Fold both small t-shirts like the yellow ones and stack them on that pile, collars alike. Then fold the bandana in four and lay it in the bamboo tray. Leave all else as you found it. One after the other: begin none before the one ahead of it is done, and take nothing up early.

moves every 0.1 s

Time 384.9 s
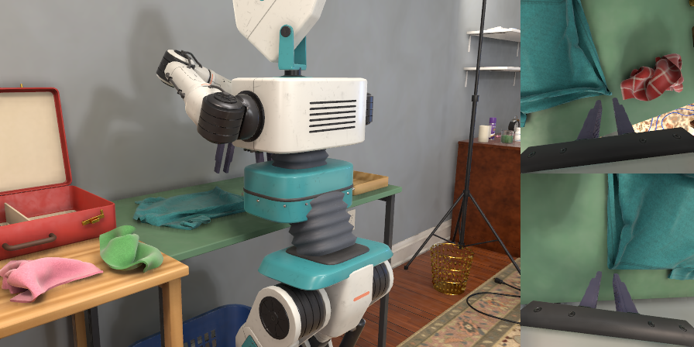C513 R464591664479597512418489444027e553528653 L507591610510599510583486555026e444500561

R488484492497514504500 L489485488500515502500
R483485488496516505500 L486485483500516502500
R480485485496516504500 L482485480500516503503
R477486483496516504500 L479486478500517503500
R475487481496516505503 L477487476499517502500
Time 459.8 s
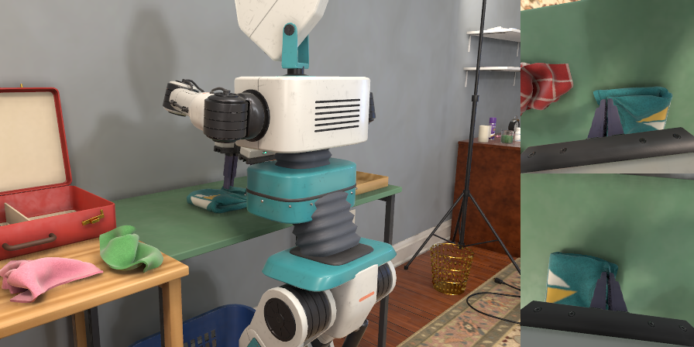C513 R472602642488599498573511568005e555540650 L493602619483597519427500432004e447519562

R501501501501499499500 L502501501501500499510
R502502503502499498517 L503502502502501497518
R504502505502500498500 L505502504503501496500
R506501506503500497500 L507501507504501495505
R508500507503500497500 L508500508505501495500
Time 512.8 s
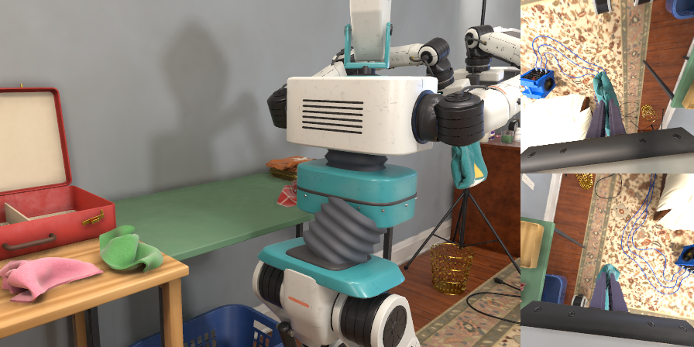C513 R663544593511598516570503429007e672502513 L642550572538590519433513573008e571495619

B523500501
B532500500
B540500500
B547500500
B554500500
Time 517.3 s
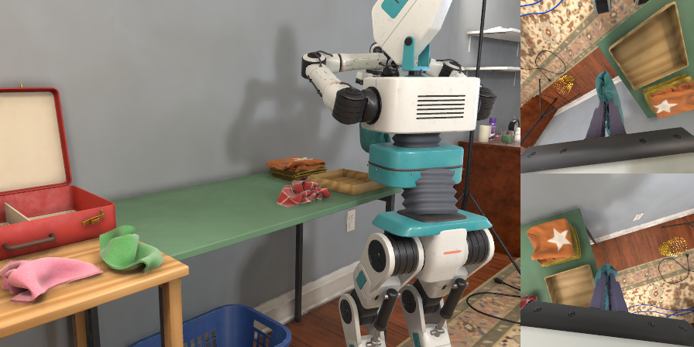C513 R610544737491598517594503533007e685502709 L620550708500590543405513471008e546495664

B506501572
B506501568
R501499500 B506500565
B505500560
B505500555
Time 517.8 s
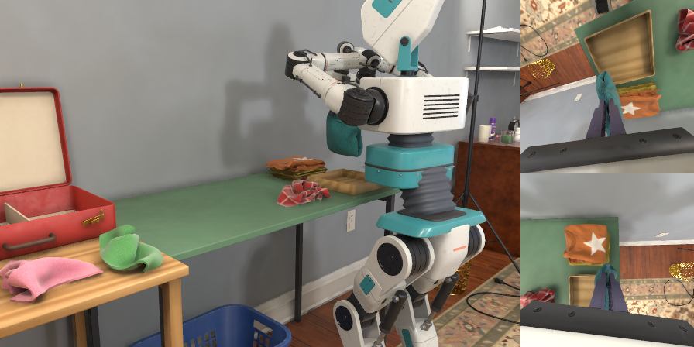C513 R575544730487598514583503556007e655502723 L592550705489590541416514448008e532495644

B504500549
B504500544
R501500501500500501500 B503500538
B503500532
B502500525
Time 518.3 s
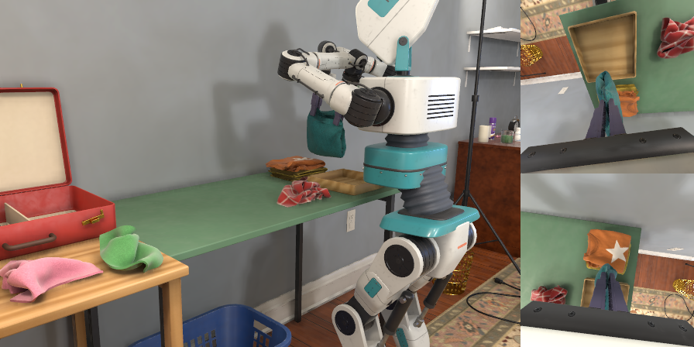C513 R555544722484598512573504568007e635502727 L576550699482590539425513435008e526495630

B502500518
R501500500 L501500501 B501500511
B501500505
B507500501
B517500500
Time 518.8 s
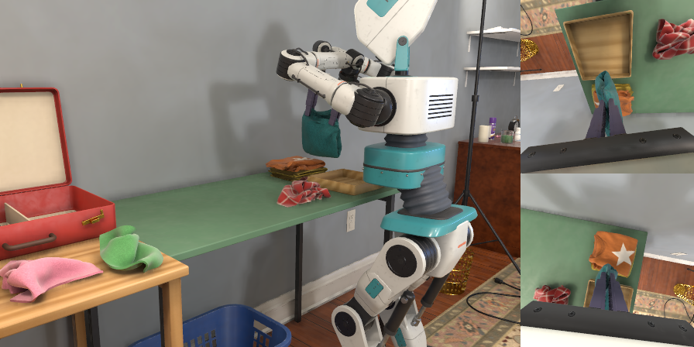C513 R550543720483598511570504571007e630502729 L572550698481590538428513432008e525495627

B522500500
B516500500
hold
hold
hold
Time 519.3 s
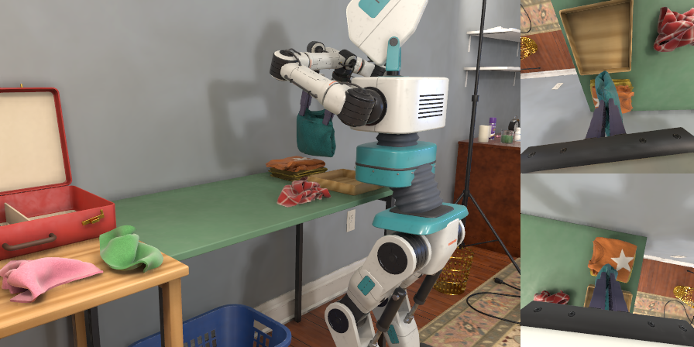C513 R545544725484598511570504571007e625502733 L567550703481590538428513432008e520495632

hold
hold
hold
hold
hold
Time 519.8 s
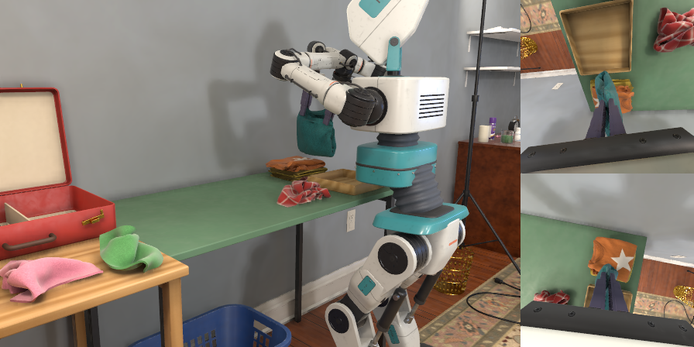C513 R545544724484598511570504571007e626502733 L567550703481590538428513432008e521495632

R500500501 L500500501
R498500506500500501500 L498500506501500500500
R497501513500501501500 L497501512501501499500
R497502516500501501500 L496501515501501499500
R497503516501501502500 L496501516502501499500
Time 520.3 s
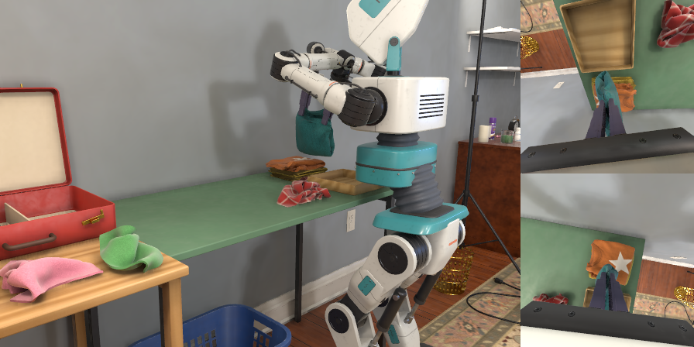C513 R544544729483598511571505570007e626503734 L566550707482590539427515433008e521497633

R497503516 L497502516502501499500
R496502516500501502500 L497502516502501499500
R496503517500501502500 L497502516502501499500
R497503517 L497502516502501499500
R497503517501501502500 L497503517503501499500
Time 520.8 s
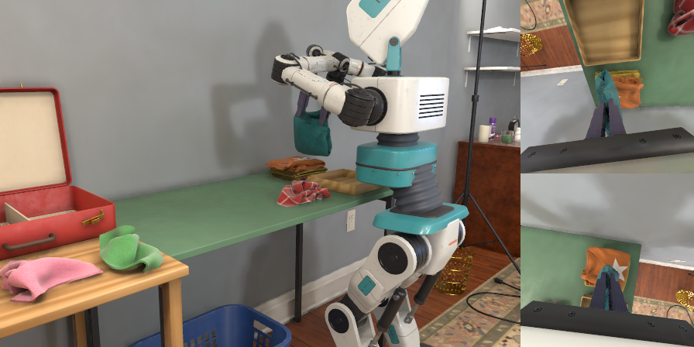C513 R543546737480597512572506569007e627505735 L564551715484589542426518435008e522499635

R497503518 L496503518503501499500
R498503520501501502500 L497503519503501498500
R498504521501500502500 L497503521503501498500
R498505524501500502500 L497504523503501498500
R498505525500500502500 L497504524503501498500
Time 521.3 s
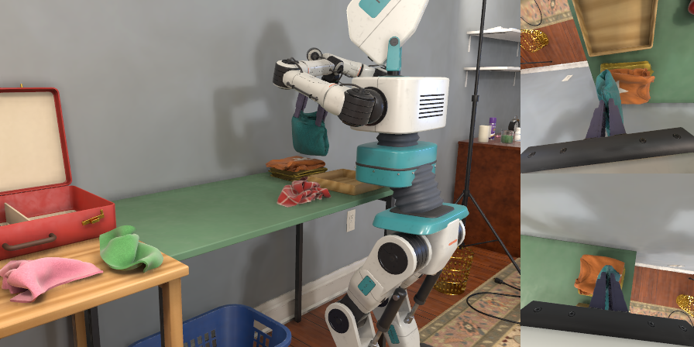C513 R541548750477596514573508568007e628507736 L562554727488588547425523438008e523503638

R498505523500500503500 L498505523504501497500
R498505521501500503500 L498506520504500497500
R498506516501500502500 L499506515504500498500
R499508510501500502500 L500507510504501498500
R500511505 L499511505503501498500
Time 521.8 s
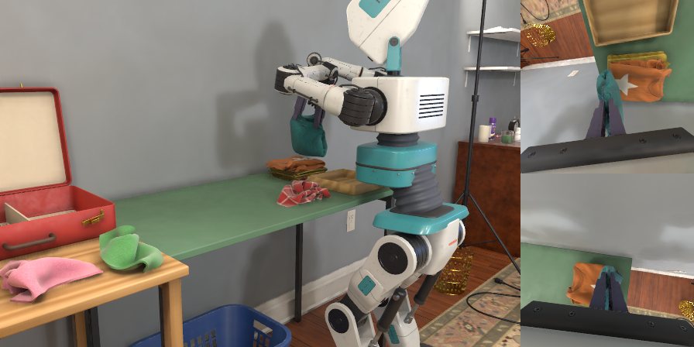C513 R540551759473595514572510568007e629509737 L561557737493585552426530441008e524508640

R499513501 L499513501
R499516499 L499515499501500499500
R499516498 L499515499501500499500
R497515497 L498514498
R495514496501500499500 L496512496
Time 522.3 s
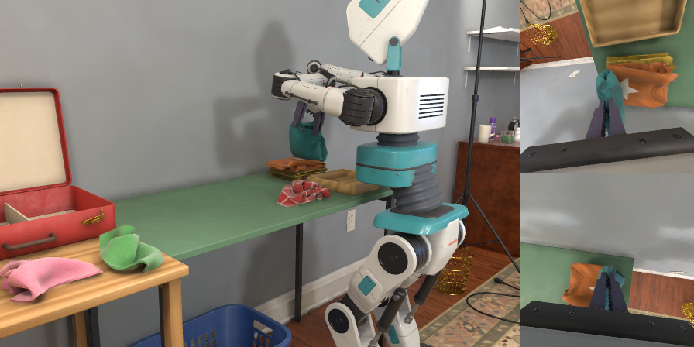C513 R540560759473595515572510568007e630513738 L561565737494584554426533442008e521512639

R492512493 L494510494
R490511490501500499500 L492509493
R489511489501500499500 L491509491
R488509489501500499500 L491508490
R492505493 L494504494
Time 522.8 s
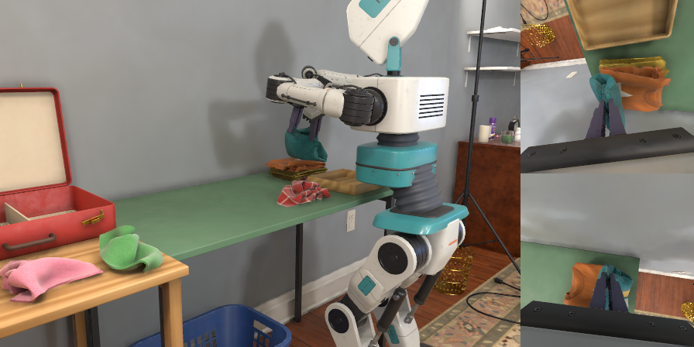C513 R535565755475595516573508568007e625515737 L557570733494584554426533442008e516515635

L497501498
R500500500
hold
hold
hold
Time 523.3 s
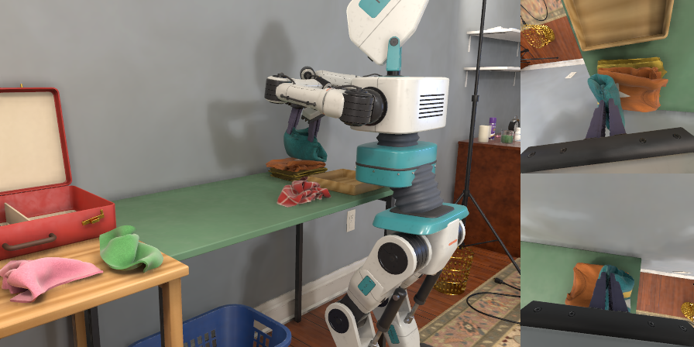C513 R534566754475595517573507568007e624515736 L556570732495584554426533442008e516515635

R494500495 L496500496
R488501489499499499500 L491501492
R486503487 L489502490
R487504488 L490503491
R489505490500500500500 L491503492501500500500
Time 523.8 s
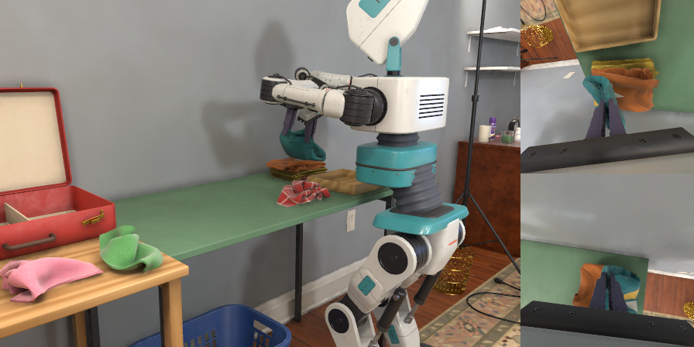C513 R528567749476596516572507569007e618515733 L552571728495584554426533442008e512515631

R490506491 L492504492
R490508491500500499500 L492506492
R491510491 L493508493501500500500
R491512492500500499500 L492510493
R492514493 L493511494501500500500
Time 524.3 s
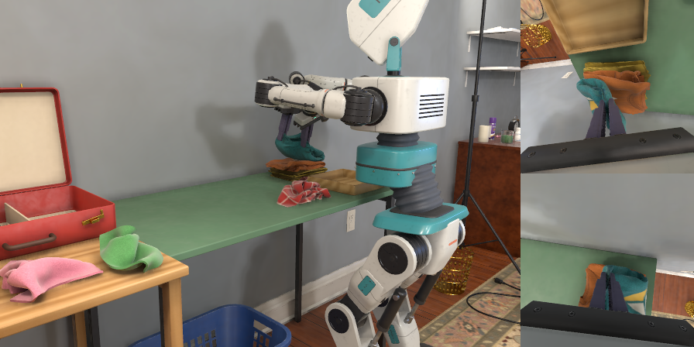C513 R522573743478596515572506569007e613517730 L547575724494583556425534442008e507518626

R493516494500500499500 L494512495
R494516495 L495512495501499500500
R495515495 L496511496
R496515496 L497510497501500500500
R496514496 L497510497502500500500
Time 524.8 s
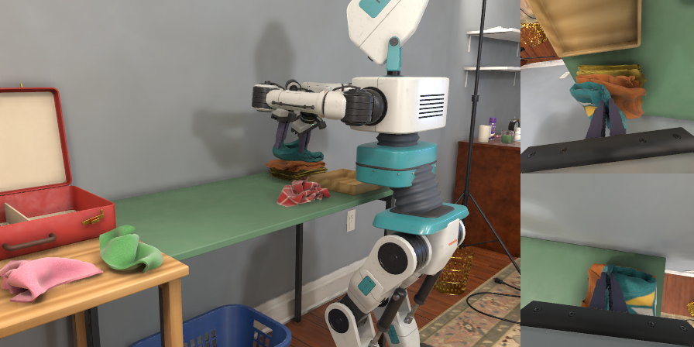C513 R520580741478596515573505569007e609521728 L545581722494582557426534443008e505521623

R496515497501500499500 L498510497
R497515498 L499510498501500499500
R498514499 L499509500
R499509499 L500506500501500500500
hold
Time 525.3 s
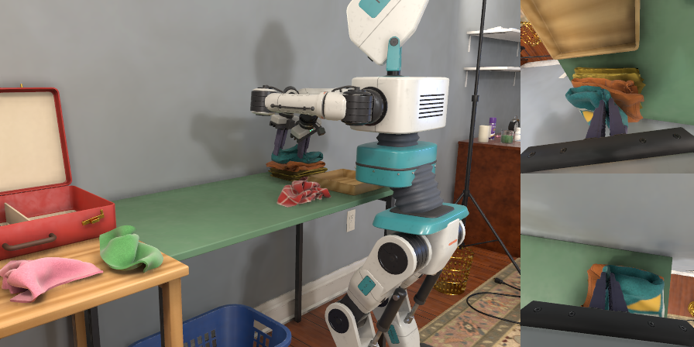C513 R519588740480597516573504569007e608524727 L544586721494581559426536443008e504524621

hold
hold
hold
R498500498500500499511 L497499498498500501515
R496499496500500499518 L495499496497500503517
R495499495 L495498495497499503500
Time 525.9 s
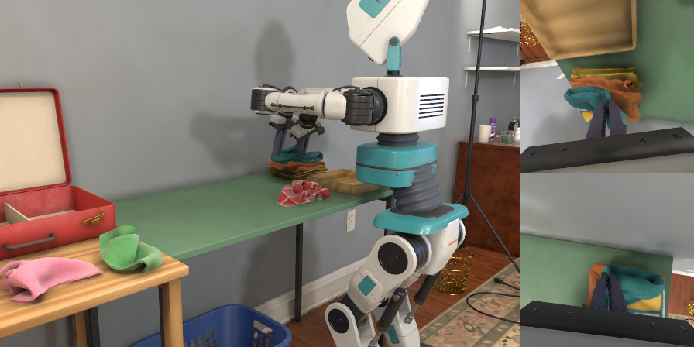C513 R518587739481597516573503569007e606524726 L543586720492582557425533443008e504523621

R496498496501500500525 L496497495497499503524
R495498495 L495496496497499503500
R495498495 L494496496497499503500
R494498494 L493498494498499503500
R492499493 L493499493498499502500
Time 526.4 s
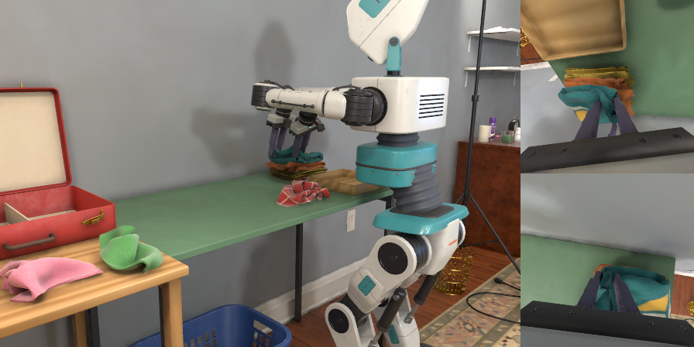C513 R515587737481597517573502569032e603523724 L540584718487584553425526440032e505520622

R491499492 L492499492
R492500492 L491498492499500501500
R492500492 L491499492499500501500
R491500493 L491500492
R491500492 L491500491
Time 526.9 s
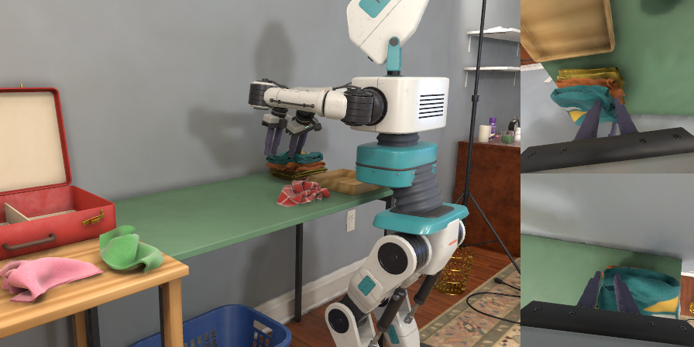C513 R510586732481597517573502569032e598523719 L535584713485585551424523439032e502519618

R492499492 L491500491
R494496493 L493497492
R495492495 L494493492
R496491496 L494491492
R496490496 L495491492
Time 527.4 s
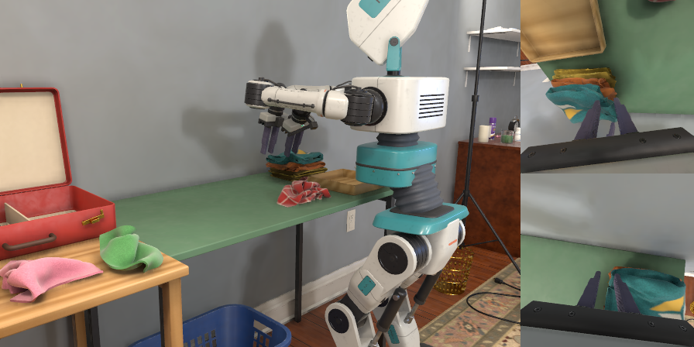C513 R507584729481597517573503569032e595522715 L531582709485585551424523439032e500518612

R498489496 L497491494
R501488498 L500490495
R503488499499500500500 L501490495
R503488499 L500490495
R502488498 L500490496499500500500
